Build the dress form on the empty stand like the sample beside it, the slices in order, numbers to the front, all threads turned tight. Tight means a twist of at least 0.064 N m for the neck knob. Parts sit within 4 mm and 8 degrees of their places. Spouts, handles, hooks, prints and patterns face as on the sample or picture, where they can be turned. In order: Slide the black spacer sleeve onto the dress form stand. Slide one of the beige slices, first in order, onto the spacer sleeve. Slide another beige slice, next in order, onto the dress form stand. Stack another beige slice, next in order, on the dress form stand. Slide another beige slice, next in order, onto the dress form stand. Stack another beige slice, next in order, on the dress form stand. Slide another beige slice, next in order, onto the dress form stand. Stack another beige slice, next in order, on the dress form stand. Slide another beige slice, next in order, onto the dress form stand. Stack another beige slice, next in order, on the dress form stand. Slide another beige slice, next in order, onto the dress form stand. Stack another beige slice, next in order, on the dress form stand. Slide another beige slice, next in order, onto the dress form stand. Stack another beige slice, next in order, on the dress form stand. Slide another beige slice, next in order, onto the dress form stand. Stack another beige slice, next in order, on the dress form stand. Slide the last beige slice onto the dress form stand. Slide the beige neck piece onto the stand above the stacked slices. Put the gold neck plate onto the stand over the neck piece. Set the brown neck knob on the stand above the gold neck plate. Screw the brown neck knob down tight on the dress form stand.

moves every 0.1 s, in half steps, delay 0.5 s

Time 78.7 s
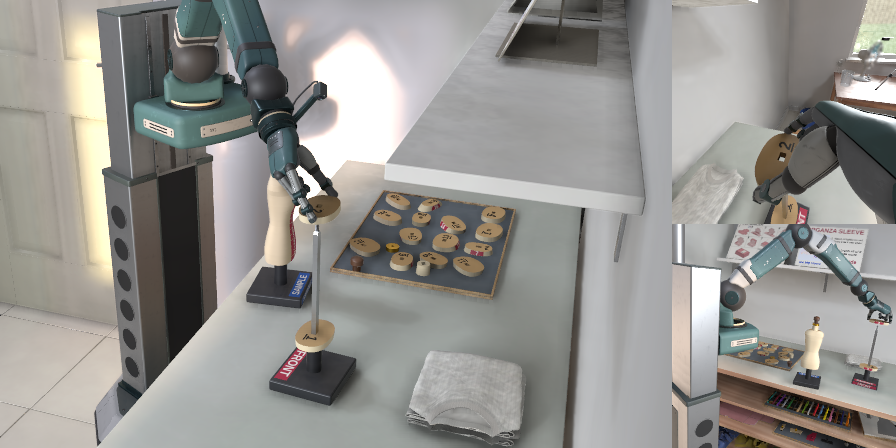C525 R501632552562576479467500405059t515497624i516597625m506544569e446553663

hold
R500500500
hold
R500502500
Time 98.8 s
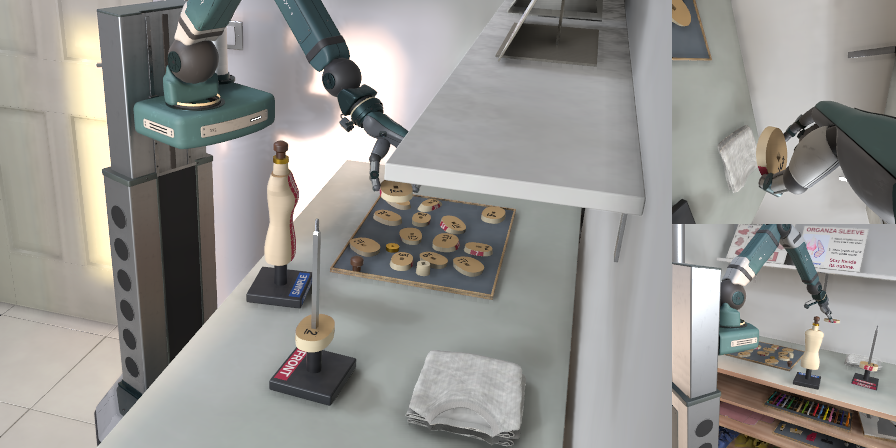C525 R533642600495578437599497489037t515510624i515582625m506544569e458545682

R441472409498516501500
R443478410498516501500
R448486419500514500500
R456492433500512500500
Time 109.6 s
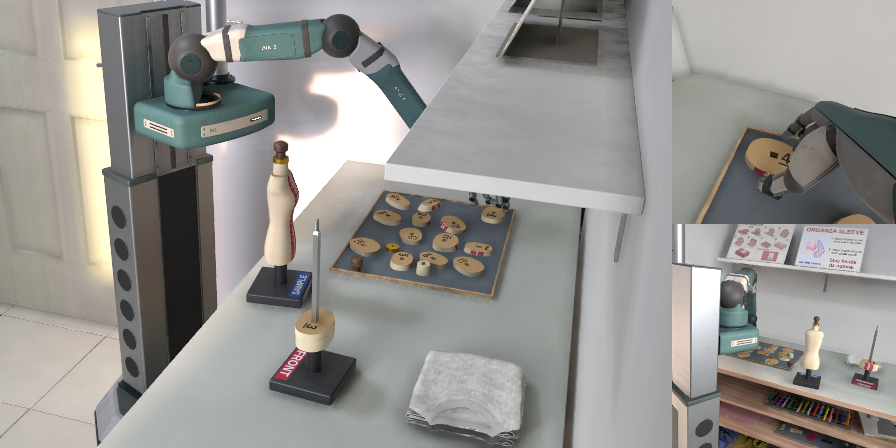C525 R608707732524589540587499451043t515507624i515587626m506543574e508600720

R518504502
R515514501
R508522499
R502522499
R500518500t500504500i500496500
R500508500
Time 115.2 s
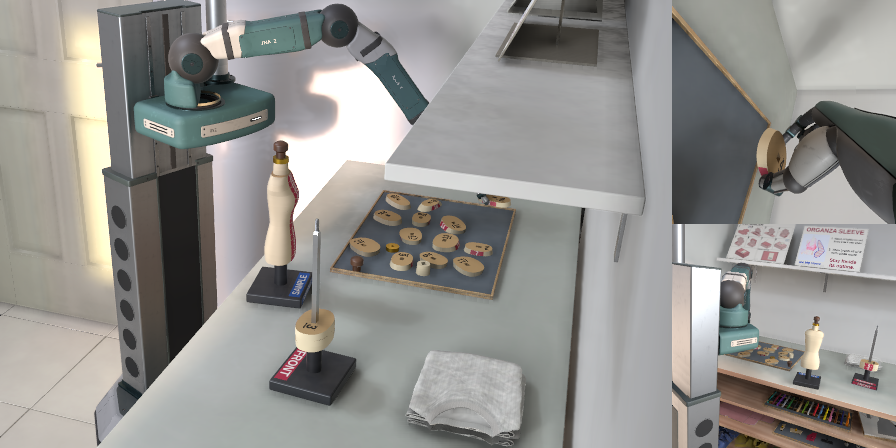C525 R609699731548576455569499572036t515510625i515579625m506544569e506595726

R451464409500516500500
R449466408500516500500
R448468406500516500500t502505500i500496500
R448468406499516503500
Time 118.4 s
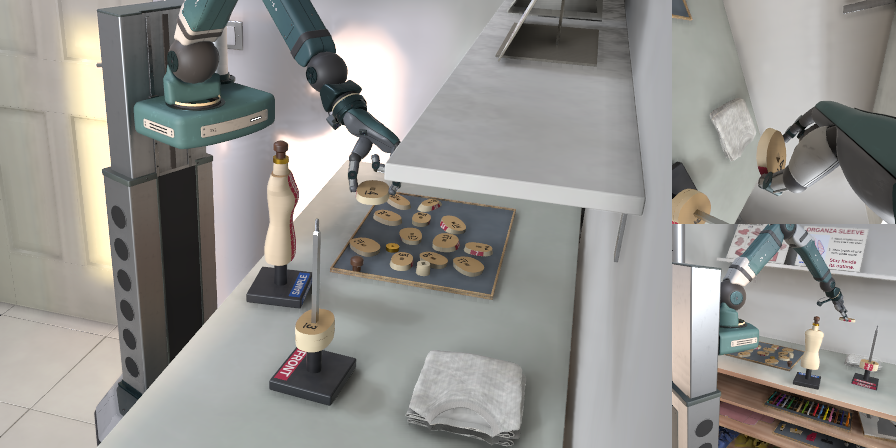C525 R523637584488577438598498479036t516510625i515579625m506544569e455546679

R461494436497510499500
R470498454497508499500
R481502471
R490500485
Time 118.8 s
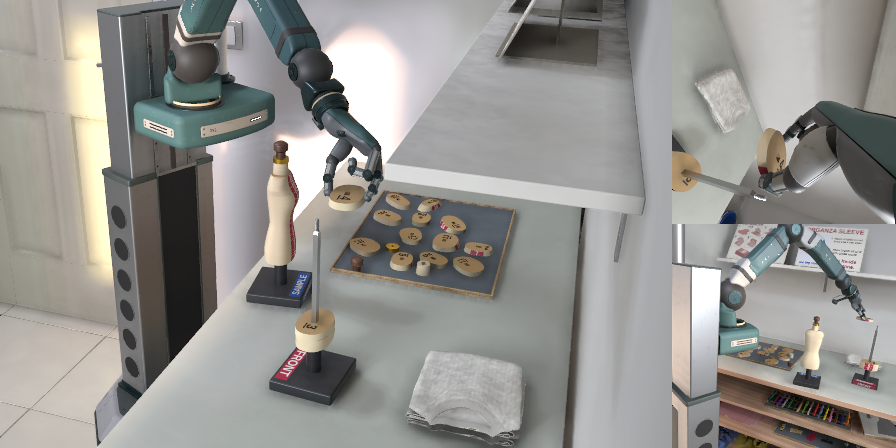C525 R510632563480577440594498466036t516510625i515579625m506544569e452550669

hold
hold
R498500501500500500500
hold
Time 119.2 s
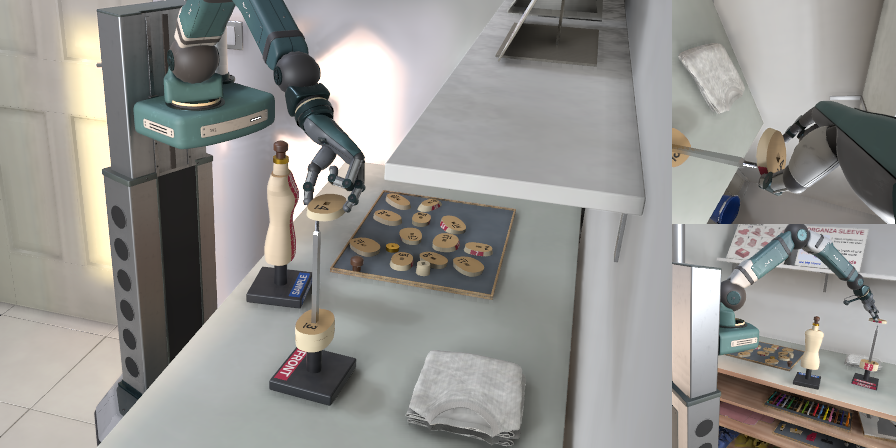C525 R504631553477577441592497461036t516510625i515579625m506544569e452554665

R492500507
R485500512
R487506511
R491514505500500500500
R496518501
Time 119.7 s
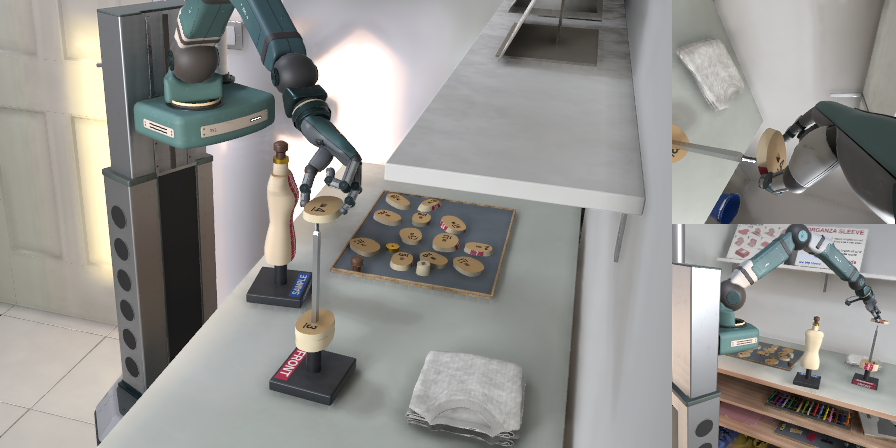C525 R503631551476577441592498460036t516510625i515579625m506544569e451555664

R500518500
R500514500
R500512500
R500508500
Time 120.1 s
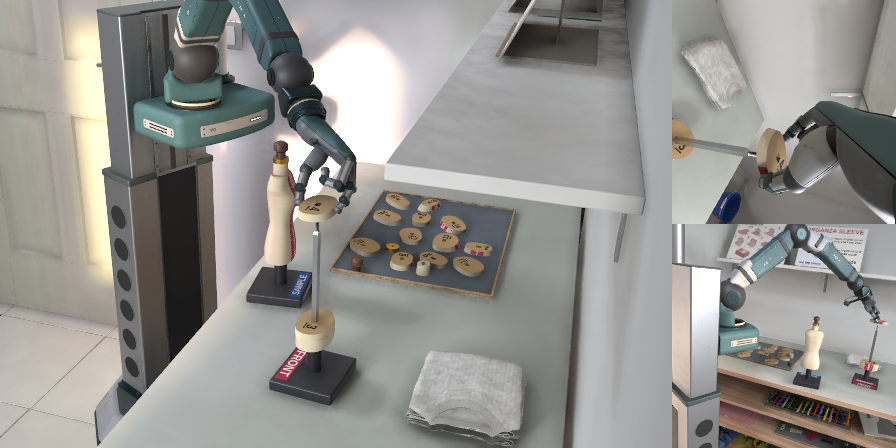C525 R501632553476577441592498460036t516510625i515579625m506544569e450553665

hold
hold
hold
R501508502
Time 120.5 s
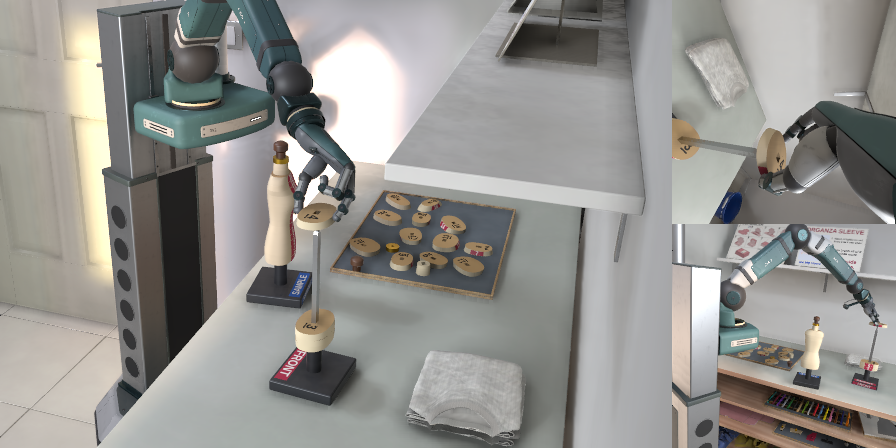C525 R501636553476577441592498460036t516510625i515579625m506544569e451554664

R501514502
R500518500
R500520500
R500520500
R500520500
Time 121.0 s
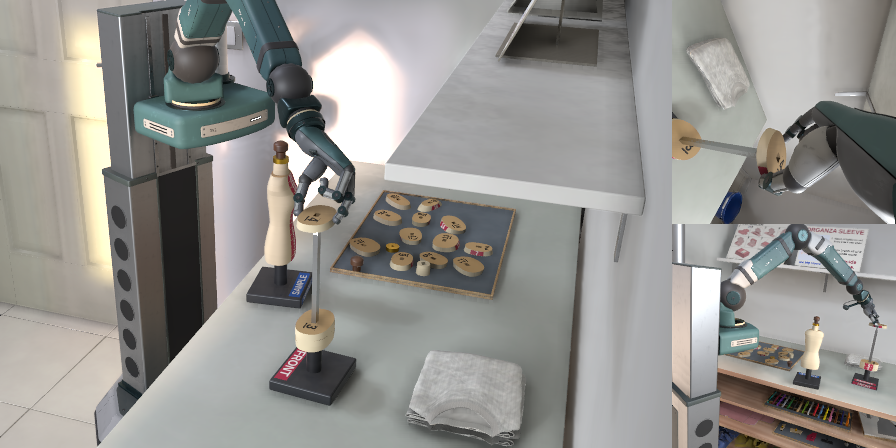C525 R501637553476577441592498460036t516510625i515579625m506544569e451554664

R500524500
R500530500
R500542500
R500554500
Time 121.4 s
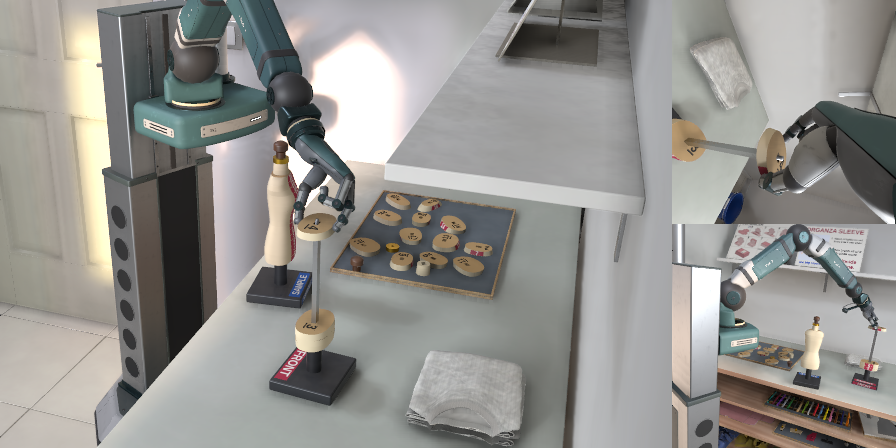C525 R501641553476577441592498460036t516510625i515579625m506544569e451556662

R500566500
R500572500
R500574500
R500574500
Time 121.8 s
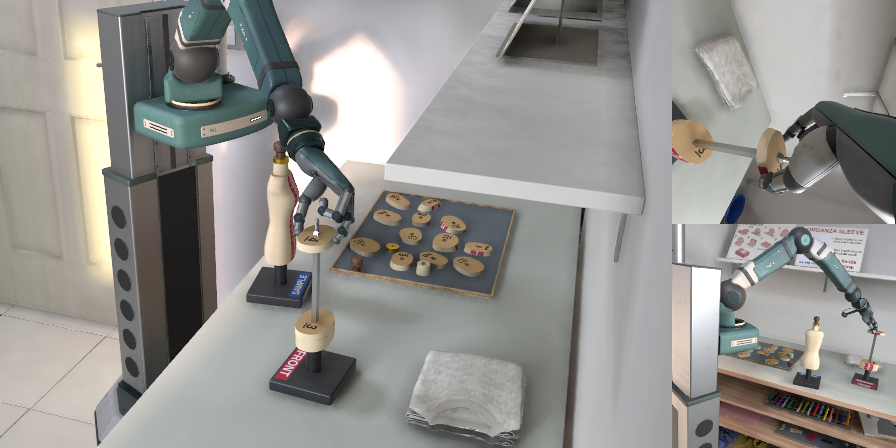C525 R501648553476577441592498460036t516511625i515579625m506544569e453559660

R501572502
R501568502
R500558500
R500548500
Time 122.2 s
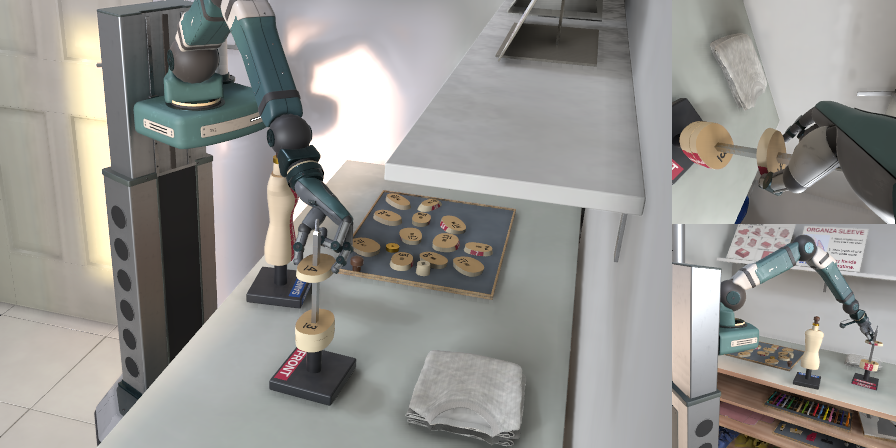C525 R501663553476577441592498460036t516511625i515579625m506544569e455566655

R499534503
R501522502
R500514500
R500512500t499503500i500496500
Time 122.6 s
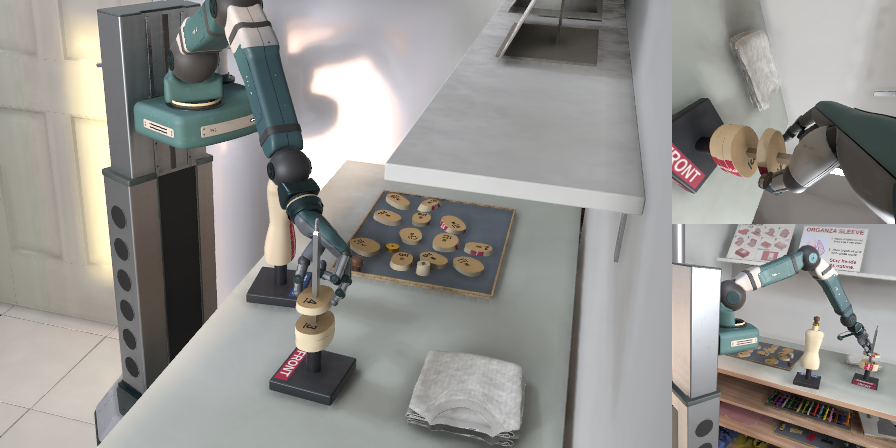C525 R501676553476577441592498460036t516511625i515579625m506544569e457572651

Rt500501500i500499500
Rt500499500i500501500
Rt501497500i500503500
Rt500495500i500505500
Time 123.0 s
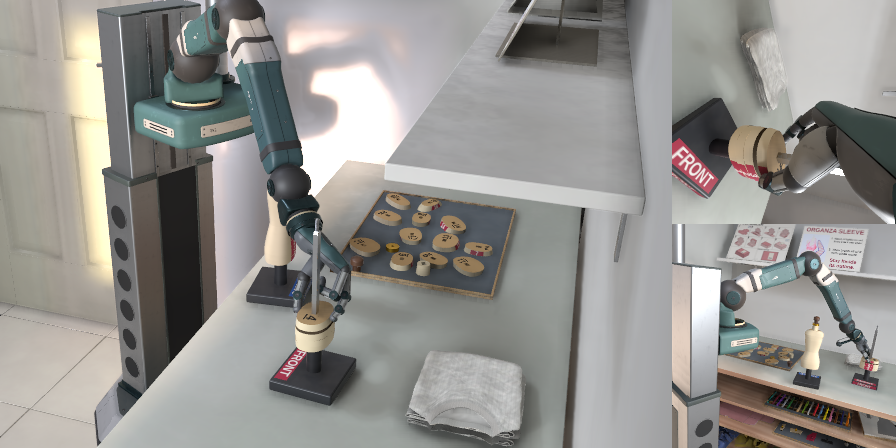C525 R501683553476577441592498460035t516511625i515579625m506544569e458578649

Rt500493500i500508500m500500503
Rt500497500m500500504
Rm500500504
Rm500500503
hold
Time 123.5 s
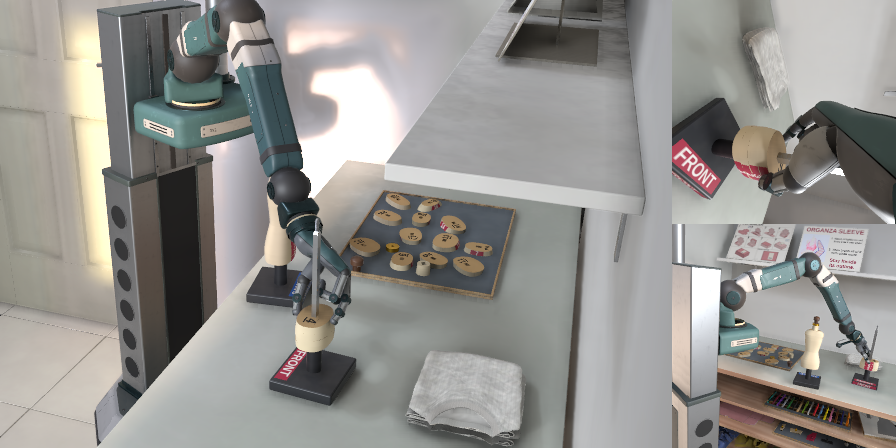C525 R501684554476577441592498460039t516509625i515581626m506544569e458579648

hold
R503488509500498500500t499510500i500489500
R508478521
R517472539500494500500t500509500
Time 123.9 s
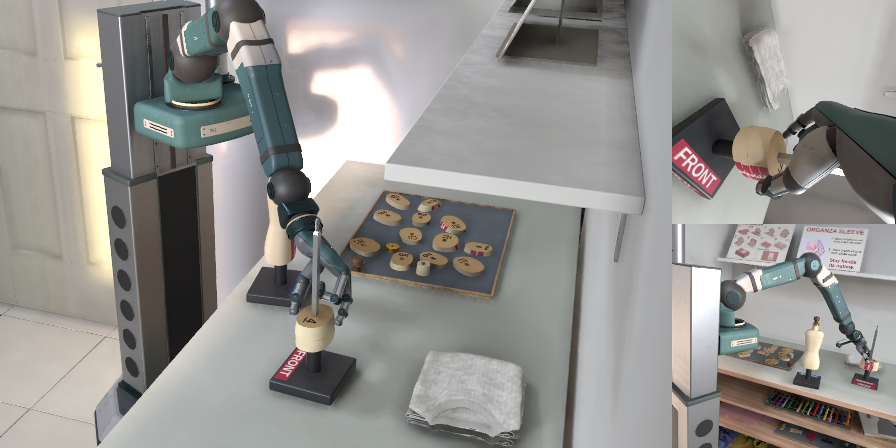C525 R501684554476577441592498460046t516505625i515588626m506543573e458579648

R523470549500492500500t500502500
R531466542500492500500t500501500
R535464530500492500500t500502500
R532472529503494501500t500502499i500496499m500500499
R528484536503494501500i500499500m500500501
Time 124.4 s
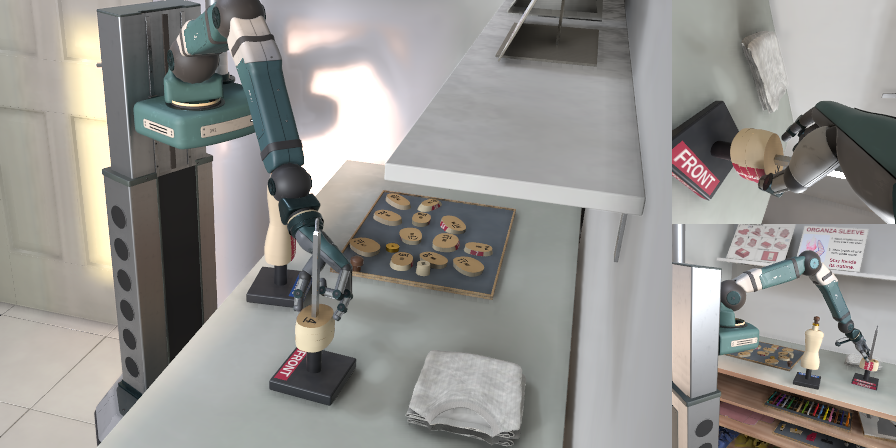C525 R502681557477577440592498461033t515513625i515579626m506543574e459574651

R527494554507494502500i500501500
R527502573514494503500m500500501
R525506589523496504500i500501500
R524510598528498507500
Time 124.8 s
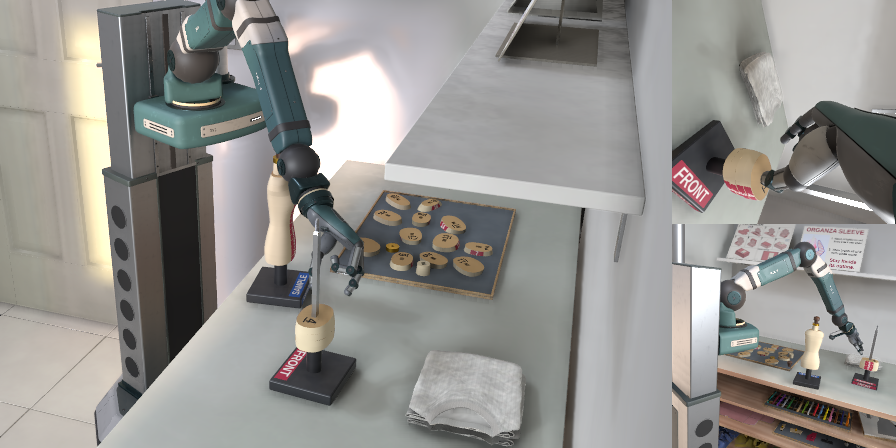C525 R508675564480576439594498466031t515515625i515578626m506543574e460569656

R524512600533500509500
R525516602538504509500
R525518602540510509500
R523516602540516509500
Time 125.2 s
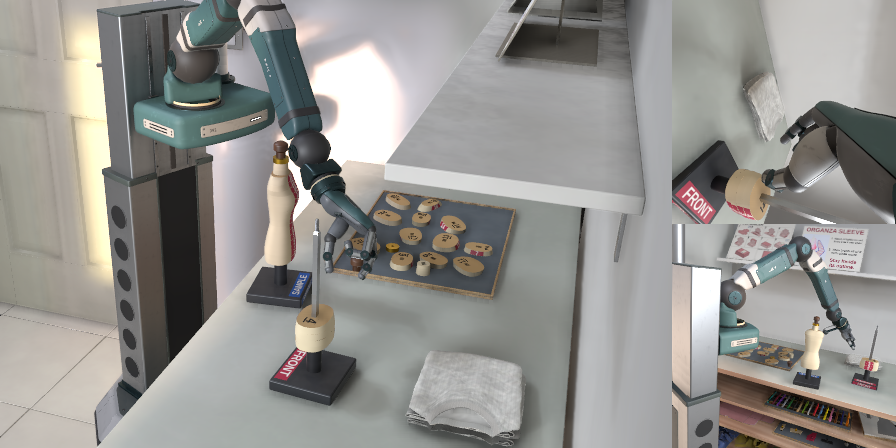C525 R514673575482580442596501470029t515516624i515577625m506543575e462564661

R521516603539522507500
R522518600537528508500
R521516597534536505500
R518514596531540503500
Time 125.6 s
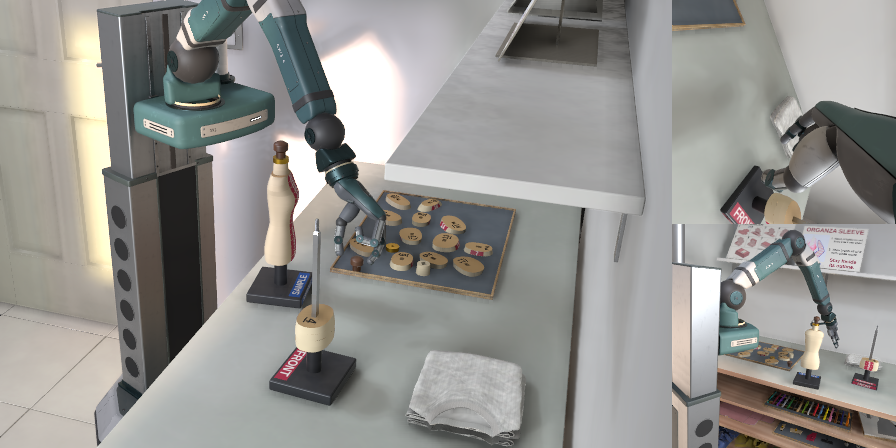C525 R519676597477590462595513472029t515516624i515577625m506543575e465559668

R516514594526540501500
R514512595520534501500
R514512601513514500500
R516512605504494500500
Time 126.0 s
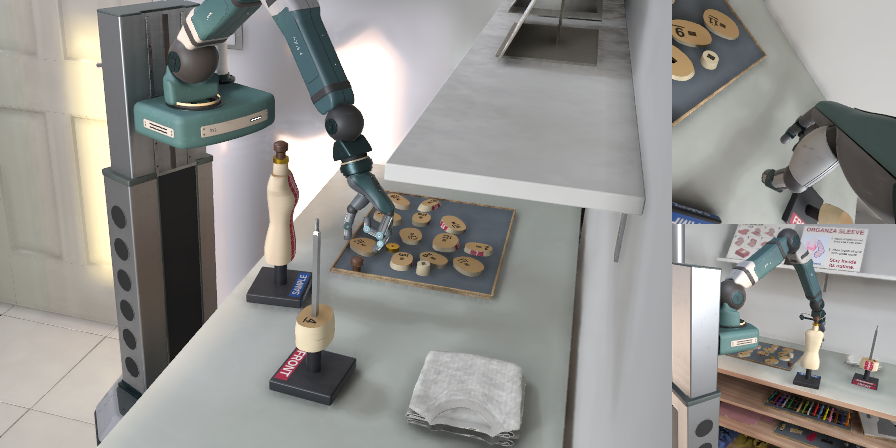C525 R523680623468595496588528461029t515516624i515577625m506543575e470557674

R515510610503480501500
R516510611500476500500
R514510612500476500500
R514508612500476500500
